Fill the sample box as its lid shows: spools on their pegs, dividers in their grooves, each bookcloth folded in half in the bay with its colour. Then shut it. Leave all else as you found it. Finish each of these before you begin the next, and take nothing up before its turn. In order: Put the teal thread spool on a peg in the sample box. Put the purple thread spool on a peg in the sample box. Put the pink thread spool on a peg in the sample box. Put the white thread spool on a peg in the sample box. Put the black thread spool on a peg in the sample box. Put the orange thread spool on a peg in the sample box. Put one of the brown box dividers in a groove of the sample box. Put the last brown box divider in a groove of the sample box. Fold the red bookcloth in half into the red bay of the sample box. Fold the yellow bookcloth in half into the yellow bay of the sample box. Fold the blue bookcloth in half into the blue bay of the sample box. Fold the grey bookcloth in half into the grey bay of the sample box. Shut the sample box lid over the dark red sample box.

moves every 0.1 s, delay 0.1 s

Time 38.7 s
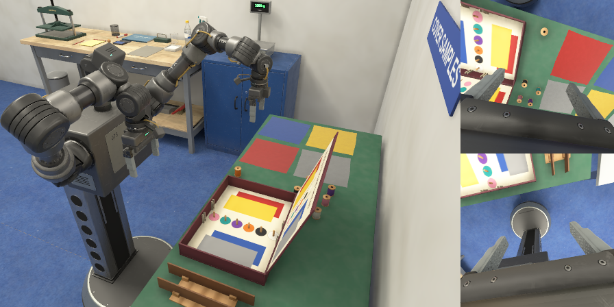C534 R437648454500600500463500407110e398584404 L530652549500600500536500593110e479585586

hold
R500499500
R500498500
R500495500e500495500 Le502498503
R500493500e500492499 Le504496505
R500490500e501489499 L500501500e505494507
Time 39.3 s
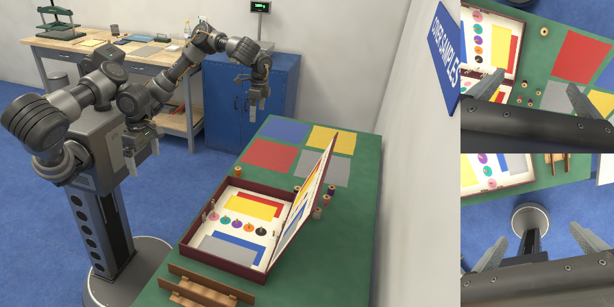C534 R437647454500600500464500407110e398584404 L530652549500600500536500593110e479585586

R499489500e500489499 Le505494507
R500486500e500486500 Le506493507
R500484500e500484500 Le507492508
R500482500e501482500 Le507491509
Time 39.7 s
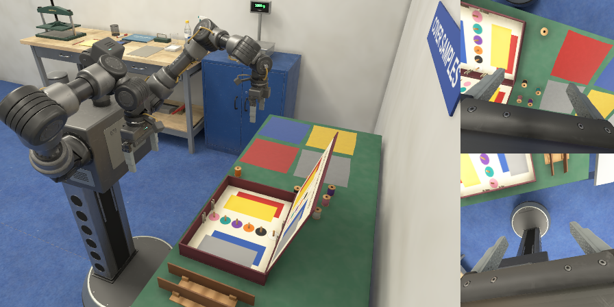C534 R437643454500600500463500407110e398579404 L530653549500600500536500593110e481583589

R499481500e500481500 Le508490508
R500480500e500479500 Le508489508
R500478500e500478500 Le509489508
R500477500e500477500 Le509489507
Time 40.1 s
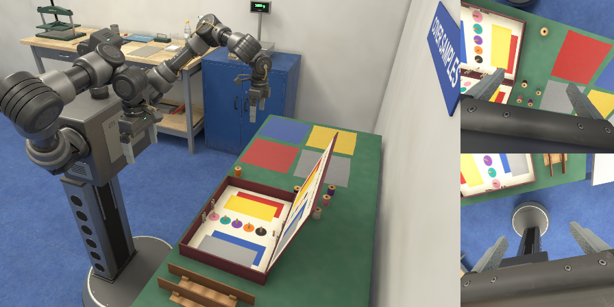C534 R437635454500600500463500407110e398571404 L530653549500600500536500593110e484579592

R500476500e500477500 Le508489507
R500476500e500477501 Le508489506
R500475500e500477501 Le508489505
R499476500e499477501 Le508490505
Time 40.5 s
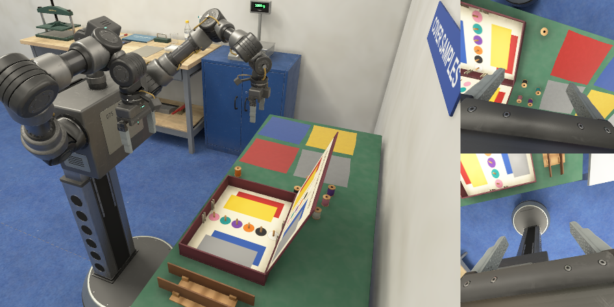C534 R437625454500600500464500407110e398562404 L530653549500600500536500593110e487574594

R500476500e499477501 Le508490504
R500477500e500477501 Le507490504
R500477500e500477500 Le507489503
R500479500e500478500 Le507489503
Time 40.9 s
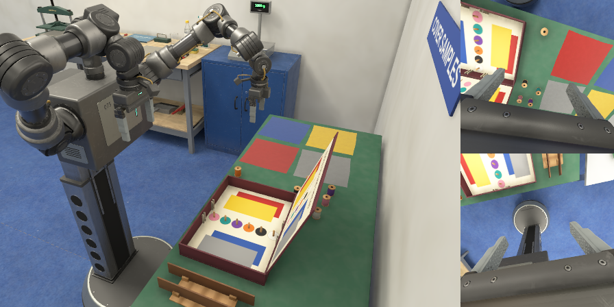C534 R437616454500600500463500407110e398552405 L530653549500600500536500593110e491570596

R500480500e501479499 Le507489502
R500482500e502480498 Le507489502
R499483500e502482498 L500499500e506491502
R499485500e501484499 Le505492501
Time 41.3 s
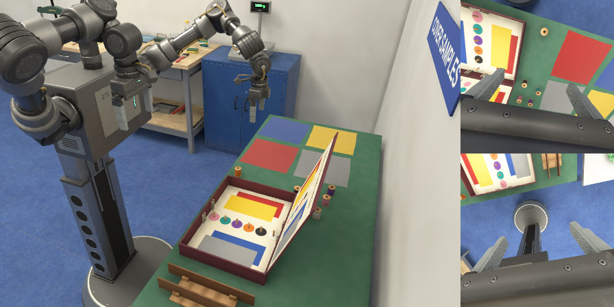C534 R437607454500600500464500407110e398544404 L530653549500600500536500593110e493566596

R500487500e500487500 Le504494501
R500489500e500489500 Le503495501
R500492500e500492500
R500494500e500494500 L500499500
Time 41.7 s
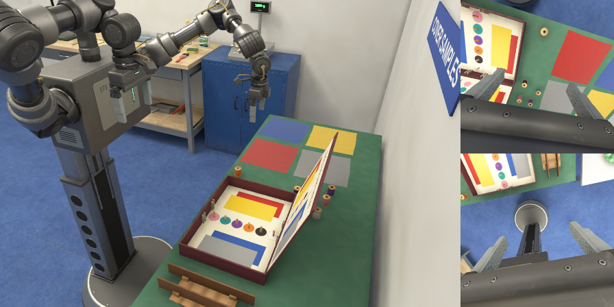C534 R437602454500600500463500407110e398538404 L530653549500600500536500593110e495563597

hold
hold
hold
hold
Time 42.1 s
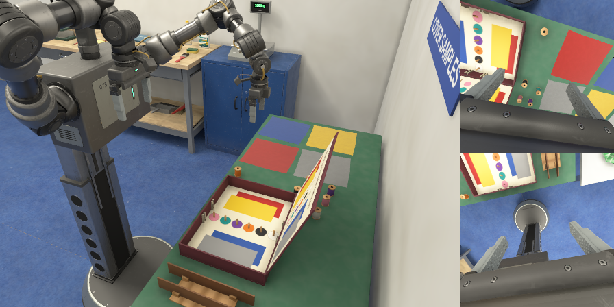C534 R437601454500600500463500407110e399537404 L530653549500600500536500593110e496562597

B503500500
B514500500
B528500500
B542500500
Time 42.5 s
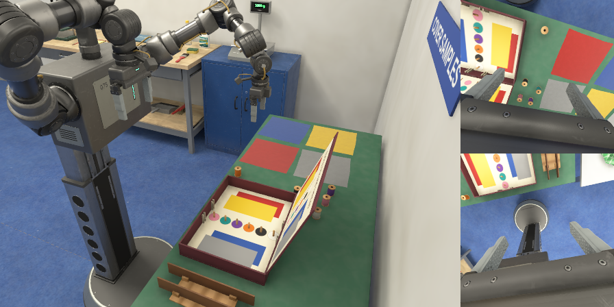C534 R439600453501600500463500407110e401537403 L532652548501600500536500593110e498562596

B551500499
B557500499
R502500499 B559500499
B556500500
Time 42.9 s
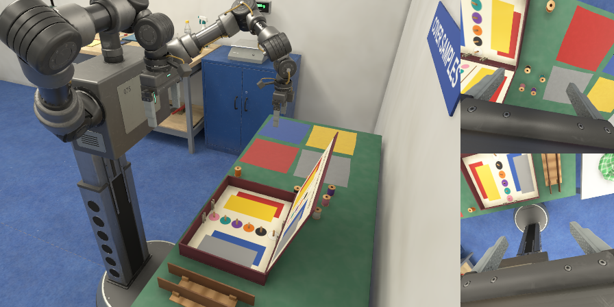C534 R462601444500600500463500407110e420537396 L555653539500600500536500593110e517562588

B548500500
B538500500
B525500500
B510500500
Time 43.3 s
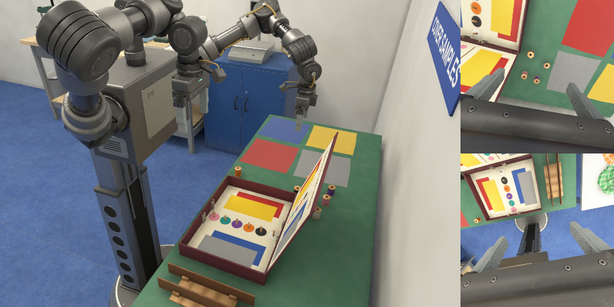C534 R481601437500600500463500407110e440537388 L574653531500600500536500593110e537562580

hold
hold
hold
hold
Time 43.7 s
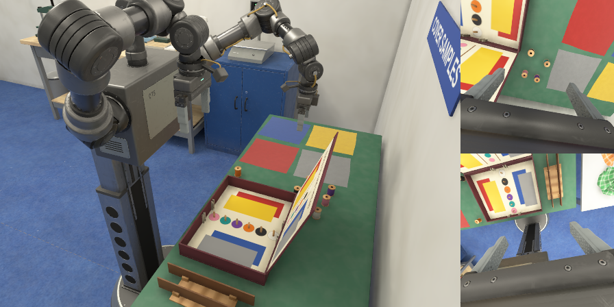C534 R480600437501600500463500407110e442537387 L573652531500600500536500593110e540562579

hold
hold
hold
hold
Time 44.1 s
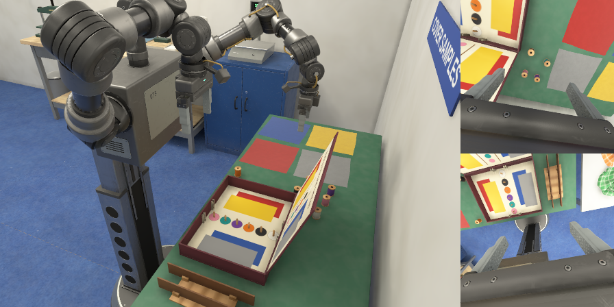C534 R482601437500600500463500407110e442537387 L575653531500600500536500593110e540562579

L499503501500501499500
L502509501499503499494e504510505
L506517502498505499500e507519510
L509525504497508498487e510527513
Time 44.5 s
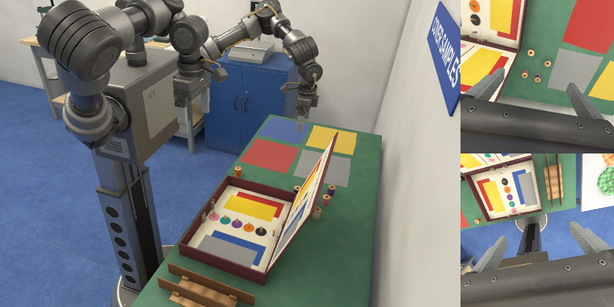C534 R480601437501600500463500407110e442537387 L574655531501600499539500592110e540564580

L510533505496511496500e511534517
L511539506496513495493e510536518
L512543507496513495500e507532516
L513544506495514495493
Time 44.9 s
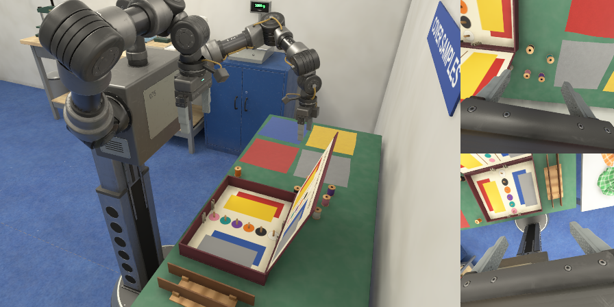C534 R481601437500600500463500407110e442537387 L579668533505600494553502585090e544576586

L513545506495515495500
L512545506495515495492e504537515
L512546507495515494500
L512545507495514494493
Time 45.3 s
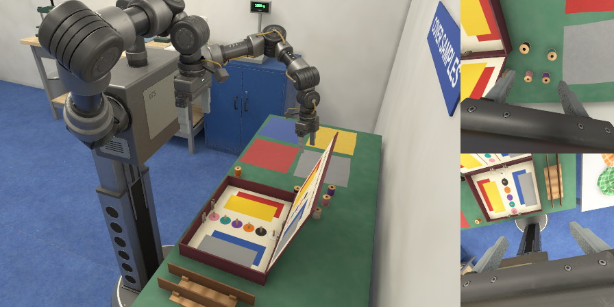C534 R481601437500600500463500407110e442537387 L584687536509599486569504572075e546589591

L513545507495514494500
L512544506495515495493
L512544506495515495500
L512542506495514495496e498534505
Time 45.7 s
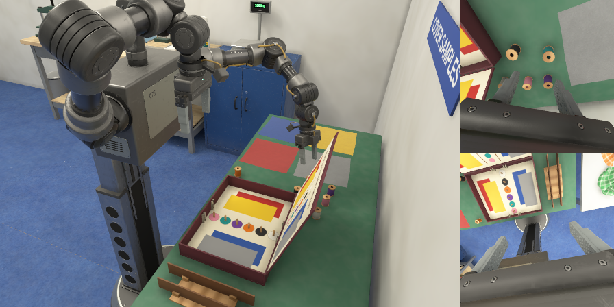C534 R481601437500600500463500407110e442537387 L589705539513597477583502556061e547602595

L510536505495511495500e498530504
L508529504496509496500e498523501
L505520502498507497500e499517499
L503512501499505498500e500510498
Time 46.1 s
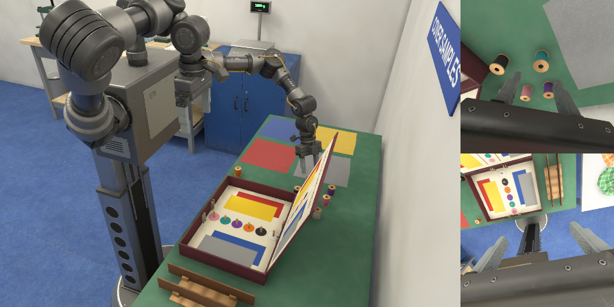C534 R481600437500600500463500407110e442537387 L593719541514594470590500543057e546614596

L501506500
L501501500499500500497
L500500500500500500497
L500500500500500500500
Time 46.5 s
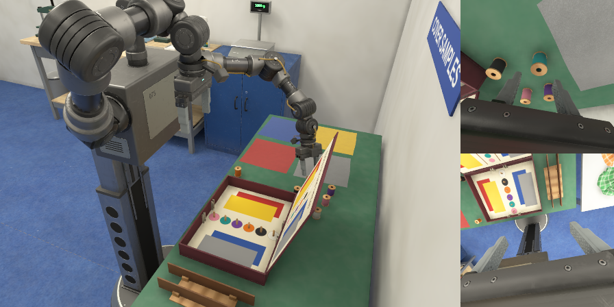C534 R481601437500600500463500407110e442537387 L593721541514594469591500540054e546617595

hold
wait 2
L500502500
L500506499
L500512498
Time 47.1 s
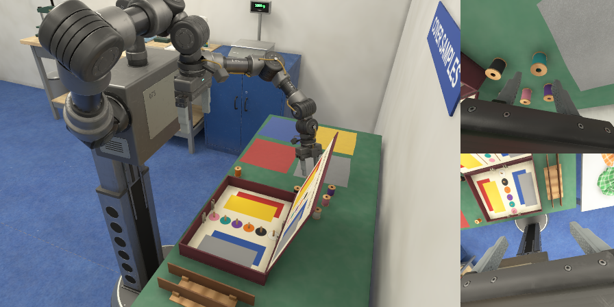C534 R481601437500600500463500407110e442537387 L593722541514594469592500540054e546617595

L501515497500500500497
L501517498
L501518498
L501517500500499500495
